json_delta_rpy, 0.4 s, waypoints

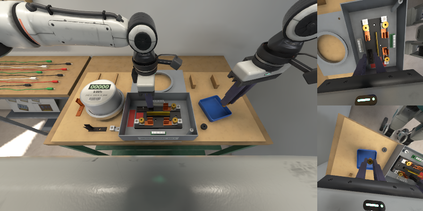R 373 -267 142, 1 0 -100, -27 96 0, 22. L 397 35 105, 0 0 -100, -100 0 0, 28. Base. Head 0 57. Camera 139 0 474, 54 0 -84, 0 -100 0

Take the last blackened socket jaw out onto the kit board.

{"right": {"position": {"x": 0.1, "y": 0.1, "z": 0.2}, "grip": 0.00}, "left": {"position": {"x": 0.8, "y": 1.0, "z": -45.7}}, "head": {"pan": 0.0, "tilt": -0.1}}
